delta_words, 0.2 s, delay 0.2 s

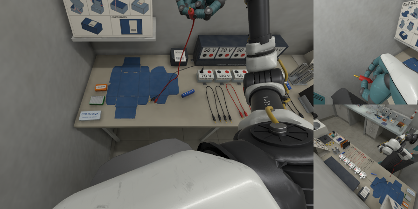R 71 159 309, -46 43 -78, -85 5 53, 0, tips 18 34 107, 19 54 109, 7 45 62, -10 44 55, -22 42 50. Base. Head -20 60. Camera 714, 0 87 49, 100 0 0

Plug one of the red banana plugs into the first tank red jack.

R left 1 away 1 close 1t502514493i504484489m500500500r500500500l501501500 B452445500
